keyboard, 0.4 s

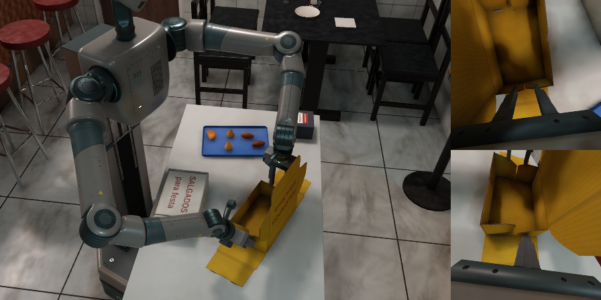R 94 1322 960, 50 81 30, 73 -22 -64, 0. L 209 1287 1201, 0 100 1, -84 -1 54, 46. Base. Camera 1371, 0 67 74, 100 0 0

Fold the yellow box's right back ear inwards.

R> d29 w26 k13 e4 l1
